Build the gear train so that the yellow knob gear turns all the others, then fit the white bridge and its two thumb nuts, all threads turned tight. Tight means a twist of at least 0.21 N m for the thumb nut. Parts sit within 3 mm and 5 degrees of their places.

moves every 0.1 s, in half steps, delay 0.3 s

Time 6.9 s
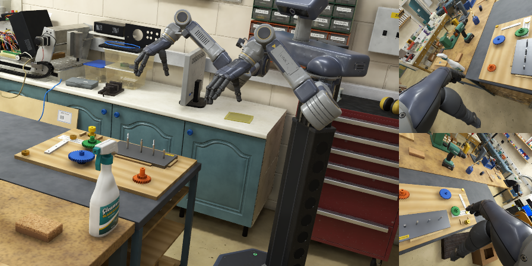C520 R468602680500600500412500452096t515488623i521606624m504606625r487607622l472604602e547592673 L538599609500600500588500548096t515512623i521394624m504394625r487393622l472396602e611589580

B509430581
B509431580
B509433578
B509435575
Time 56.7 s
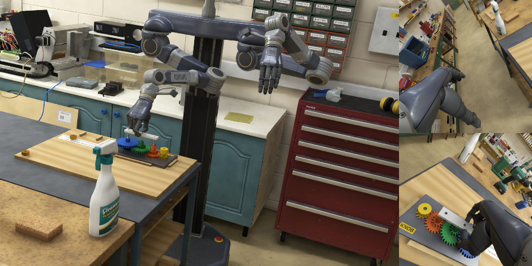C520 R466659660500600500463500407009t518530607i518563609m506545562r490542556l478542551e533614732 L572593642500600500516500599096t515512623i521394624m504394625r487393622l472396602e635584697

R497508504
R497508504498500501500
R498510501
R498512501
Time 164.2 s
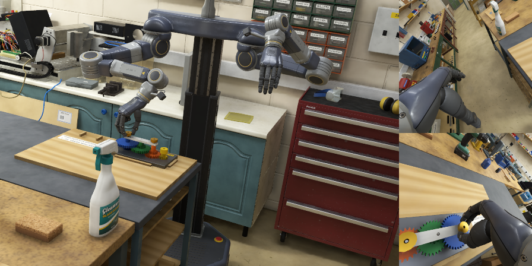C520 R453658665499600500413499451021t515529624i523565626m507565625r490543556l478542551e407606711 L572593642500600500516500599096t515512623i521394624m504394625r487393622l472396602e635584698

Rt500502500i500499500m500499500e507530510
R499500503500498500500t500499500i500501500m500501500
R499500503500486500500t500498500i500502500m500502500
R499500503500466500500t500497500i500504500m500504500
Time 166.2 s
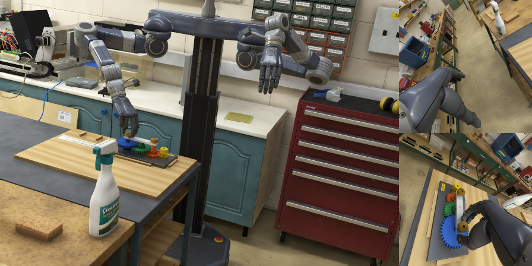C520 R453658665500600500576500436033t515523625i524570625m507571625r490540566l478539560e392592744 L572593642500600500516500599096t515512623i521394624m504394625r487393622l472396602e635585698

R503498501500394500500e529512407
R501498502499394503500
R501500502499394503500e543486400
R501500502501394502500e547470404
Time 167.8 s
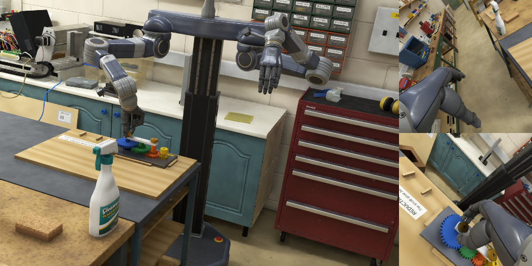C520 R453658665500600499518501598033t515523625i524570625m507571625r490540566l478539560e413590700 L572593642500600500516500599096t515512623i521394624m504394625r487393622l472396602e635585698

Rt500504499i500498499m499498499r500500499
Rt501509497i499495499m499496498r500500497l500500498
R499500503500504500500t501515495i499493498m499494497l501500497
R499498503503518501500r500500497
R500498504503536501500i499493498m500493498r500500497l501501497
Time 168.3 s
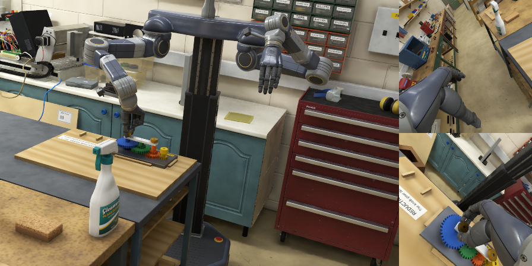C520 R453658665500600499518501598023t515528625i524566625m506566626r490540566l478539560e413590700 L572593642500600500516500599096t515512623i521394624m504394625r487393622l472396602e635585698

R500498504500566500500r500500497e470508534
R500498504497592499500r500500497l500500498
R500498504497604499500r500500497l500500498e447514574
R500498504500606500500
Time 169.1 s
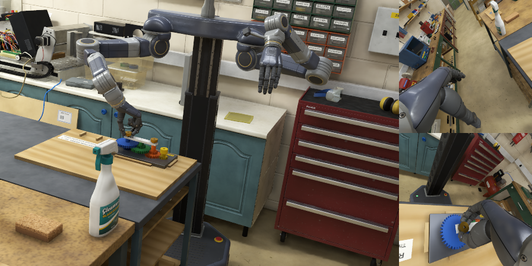C520 R453658665499600500593501537021t514529624i524565625m506565625r490540559l479540553e398594722 L571593642500600500516500599096t515512623i521394624m504394625r487393622l472396602e635584698

R500498504498592501500e484464563
R499500503498582501500e492434535
R499500503498572501500m500493497r499501499e502414508
R499498503498556501500e510414489
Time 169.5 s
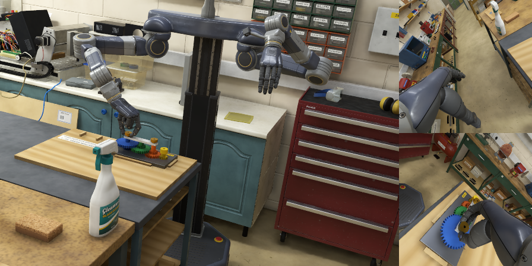C520 R453658665499600501592501461021t514530624i524565625m506566625r490542557l478541552e392590740 L572593642500600500516500599096t515512623i521394624m504394625r487393622l472396602e635584698

R499500503500546500500
R501500502500542500500e511456481
R502498504500542500500e498506501
R500500504500550500500
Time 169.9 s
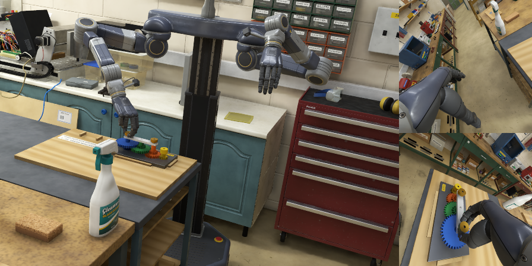C520 R453658666500600500562501421021t515530624i524565625m506566625r490542556l478542551e393571740 L572593642500600500516500599096t515512623i521394624m504394625r487393622l472396602e635584698

R499500503500560500500
R501500502501568502500
R501500502501580502500e505590464
R500498500500596500500e520582431
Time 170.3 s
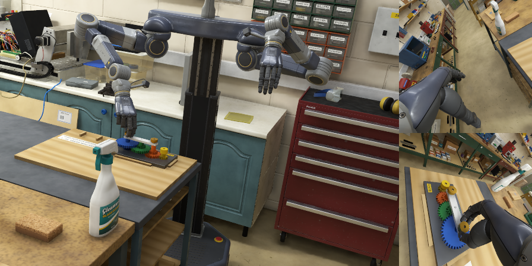C520 R453659666500600501531500405021t514530624i524565625m506566625r490542556l478542551e392580741 L572593642500600500516500599096t515512623i521394624m504394625r487393622l472396602e635584698

R500500500500604500500
R500500500499606503500e554572390
R498498501502598504500
R499500503502580504500e554526417
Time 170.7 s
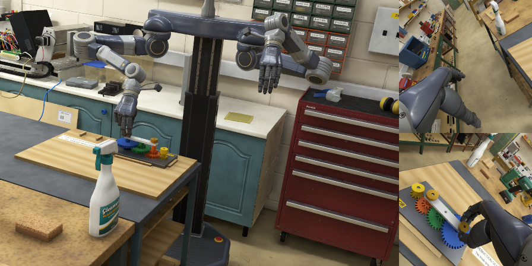C520 R454658665501600500467501406021t514530624i524565625m506566625r490542556l478542551e396598729 L572593642500600500516500599096t515512623i521394624m504394625r487393622l472396602e635584698

R499498503501554502500t504514496r500501500e535498443
R499498503501524502500
hold
hold
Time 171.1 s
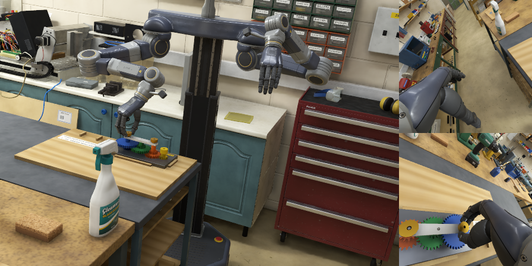C520 R454659665500600499416500446021t514530624i524565625m506565625r490542556l478542551e406605712 L572593642500600500516500599096t515512623i521394624m504394625r487393622l472396602e635584698

hold
hold
Re503520505
Re505536511
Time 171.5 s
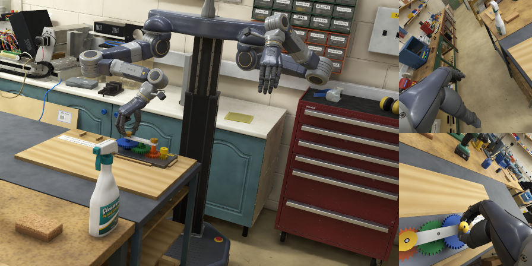C520 R454659665500600500413500451021t516529624i524565625m506565625r490543556l478542551e407605711 L572593642500600500516500599096t515512623i521394624m504394625r487393622l472396602e635584698

Rt502510498i499495499m500496499e508538512
R499498503500502500500t500503500i500499500m500499500e506530508
R499498503500500500500t500499500i500501500m500501500e503520507
R499500503500486500500t500498500i500502500m500502500e493500512
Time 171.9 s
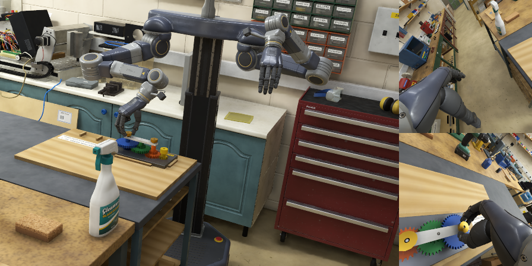C520 R454659665500600500413500450021t516529624i524565625m506565625r490543556l478542551e408611713 L572593642500600500516500599096t515512623i521394624m504394625r487393622l472396602e635584698

R499500503500466500500t500497500i500503500m500503500
R499500503500434500500t500497500i500504500m500504500
R499500503500408500500i500502500m500502500e438442583
R498498505502398499500t500498500i500501500m500501500r500498503l500499501
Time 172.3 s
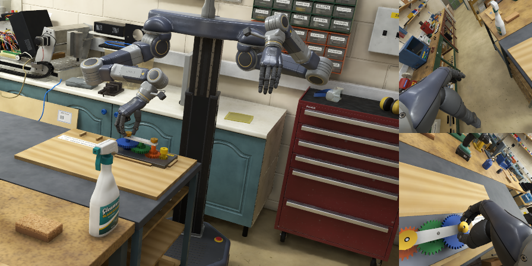C520 R454659665500600500417500444025t515527625i524567625m506567625r490543556l478542551e406612716 L572593642500600500516500599096t515512623i521394624m504394625r487393622l472396602e635584698

R498498505501396497500t500498500i500501500m500501500r500497504l501498505e452428605
R500500504499400498500r500498507l500499504
R499500503499406498500
R500498500499422498500r500500504l500500502
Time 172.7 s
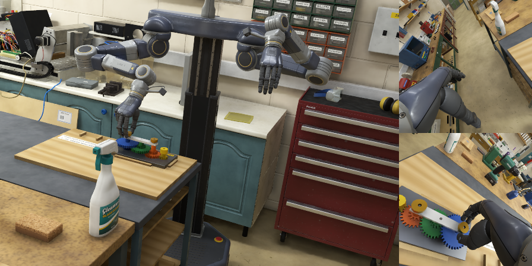C520 R453659665499600501471501404031t515524625i524570625m506570625r490542558l478541552e394598736 L572593642500600500516500599096t515512623i521394624m504394625r487393622l472396602e635585698

R500496500499440498500e503418496
R501496502501450497500r500500502
R504498503501452497500l501500502
R504498505499448498500i501495499e497532504
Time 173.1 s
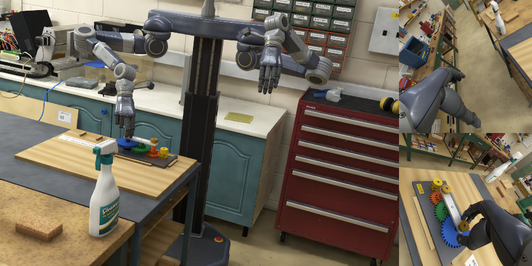C520 R453659665499600501535501406034t515523625i524573626m506571625r490540564l478540556e392580742 L571593642500600500516500599096t515512623i521394624m504394625r487393622l472396602e635584698

R501498502500442500500i500498500
R501498502499438498500l500499501
R501500502499432498500i500501500
R500500500500416500500e512546450
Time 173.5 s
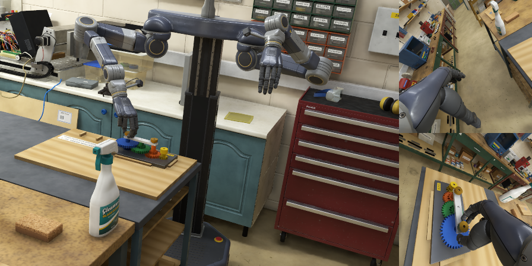C520 R453659665499600501568501427033t515523625i524570625m506571625r490540566l479540558e392583742 L572593642500600500516500599096t515512623i521394624m504394625r487393622l472396602e635585698

R500500500500400500500
R503498501500396500500e530520408
R501498502500396500500
R501500502501394502500e547494398
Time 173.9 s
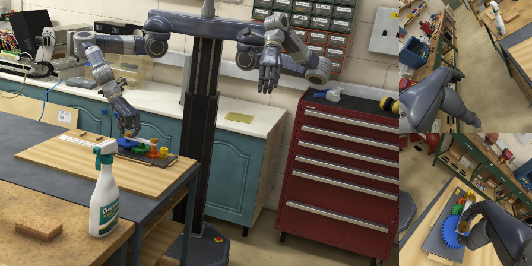C520 R453659665500600500597500476033t515523625i524571625m506571625r490540566l478539559e394594733 L571593642500600500516500599096t515512623i521394624m504394625r487393622l472396602e635585698

R501500502501394502500
R501498502499396503500e555484412
R501500502500402500500
R499498503500416500500e546484443
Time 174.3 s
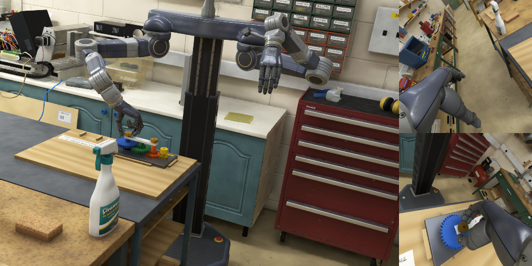C520 R453658665500600500584500554033t515523625i524571625m506571625r490540566l478539559e403594713 L572593642500600500516500599096t515512623i521394624m504394625r487393622l472396602e635584698

R499498503500438500500
R499500503499470503500
hold
R497500504500500500500
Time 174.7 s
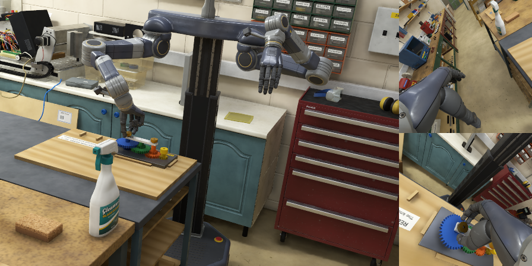C520 R453658665500600501531499595033t515523625i524571625m506571625r490540566l478539559e412591701 L572593642500600500516500599096t515512623i521394624m504394625r487393622l472396602e635585698

hold
hold
Rt500506500i500496500m500495500
hold
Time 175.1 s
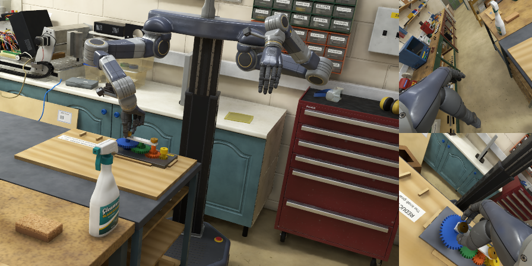C520 R453658665500600501523500597033t515523625i524571625m506571625r490540566l478539559e412591700 L572593642500600500516500599096t515512623i521394624m504394625r487393622l472396602e635585698

Rt500505500i500496500m500495500
Rt500500499i500496500m500495500
Ri500496500m500495500
Ri500495500m500500499
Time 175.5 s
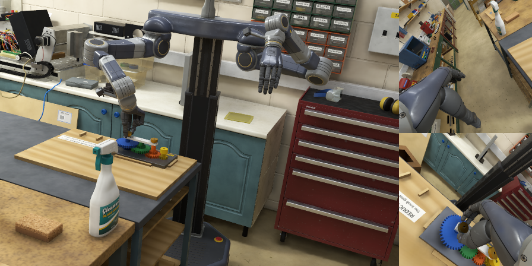C520 R453659665500600501523499597025t515527625i524567625m506566625r490540566l478539559e412591700 L572593642500600500516500599096t515512623i521394624m504394625r487393622l472396602e635585698

Rt500507499i499498499m500497498
R500500500500502500500t502520495i498493498m500491496r500500498l501501498
R500498500500514500500t503526492i498490496m500488495r500500497
R501498502497532499500t503523492i498489496m499488495r500500497l501501497
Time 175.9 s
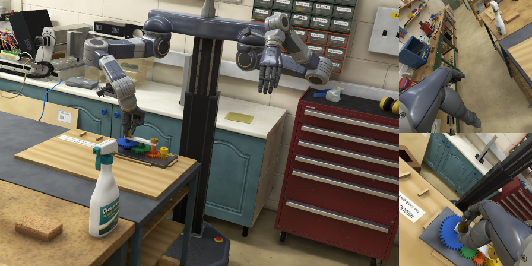C520 R453658665500600501523499597023t515526624i524564626m506564625r490540566l478539559e412591700 L572593642500600500516500599096t515512623i521394624m504394625r487393622l472396602e635585698

R499498503497562499500t502523492i498488496m499487495r500500497e470510534
R499498503499588498500r500500497l500500498e457508554
R499498503500598500500r500500497l500500498
R499498503500600500500r500500497l500500498e451512579
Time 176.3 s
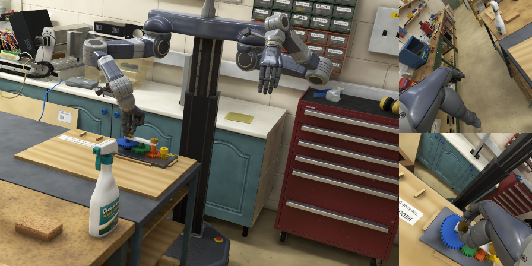C520 R453659665500600500541500591020t516530624i524564625m506564625r490540563l479540556e408593705 L572593642500600500516500599096t515512623i521394624m504394625r487393622l472396602e635584698

R499498503499602498500r500501497l500501498
R499498503500602500500t502526490i498486495m500486494l500501498e460506592
R499498503500600500500t503529488i498485495m500484493r500501498l500501498e467490589
R499498503500600500500t503532486i498483494m499483492r500501498l500501498
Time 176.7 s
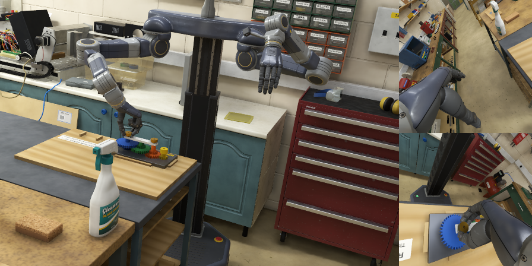C520 R453659665500600500592500539020t515530624i524564625m506563625r490540559l479540554e398595722 L572593642500600500516500599096t515512623i521394624m504394625r487393622l472396602e635585698

R499498503498596501500e482466569
R499498503498590501500r500501499e489432543 Le501498502
R501498502499576498500r500502499e499410512
R501498502500558500500
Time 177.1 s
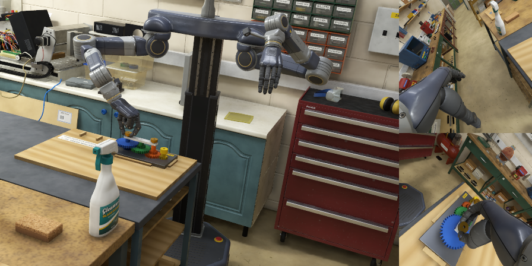C520 R453659665500600501593500463019t515530624i525563625m506564625r490542557l478542551e392591740 L572593642500600500516500599096t515512623i521394624m504394625r487393622l472396602e635584698

R501498502500548500500e509436487
R501498502500546500500t506531487e503482496
R502500504500550500500t506530488i496485495m500483493e494544510
R502500504500560500500t507532486i496485494m500482492e487596519
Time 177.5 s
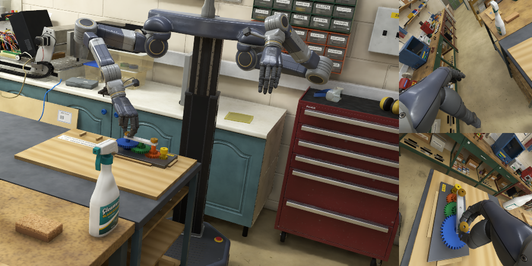C520 R453659665500600500562501422018t513530624i525563625m505564625r490543556l478542551e393573740 L572593642500600500516500599096t515512623i521394624m504394625r487393622l472396602e635584698

R499498503500568500500t508532486
R498498501500572500500t509532486
R498498501500574500500
R498498501500570500500
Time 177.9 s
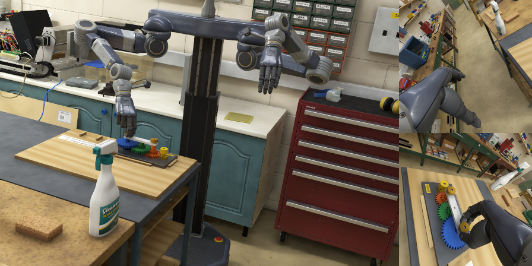C520 R454659666500600500526500403019t511530623i524563625m505565626r490543556l478542551e392589743 L571593642500600500516500599096t515512623i521394624m504394625r487393622l472396602e635584698

R496498502501562502500t512532486m499480491e522540439
R501498502500544500500
R504498503500522500500t514532486i497483493m500484492
Rt516532486m501486493
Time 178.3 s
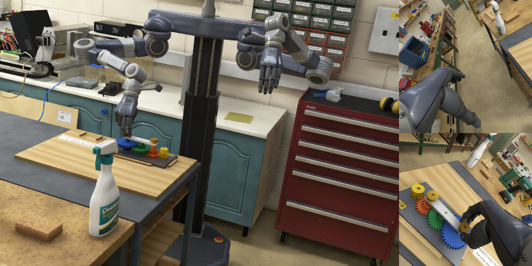C520 R453659665500600500474500403018t509531623i524563625m505563625r490543556l478542551e395602734 L572593642500600500516500599096t515512623i521394624m504394625r487393622l472396602e635584698

hold
Ri496481493m501488494
R505498502500504500500
R507498501500516500500
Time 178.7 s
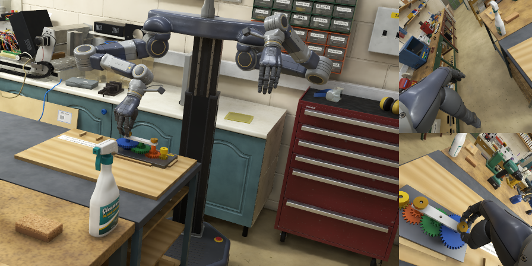C520 R453659665500600499460499409016t509531623i525564625m505560624r490543556l478542551e396604732 L571593642500600500516500599096t515512623i521394624m504394625r487393622l472396602e635584698

R509498500502524499500t515531486i496480492m500490495
R511498499502526499500
R511498499499520498500
R510498498499510498500t516532486m500491496
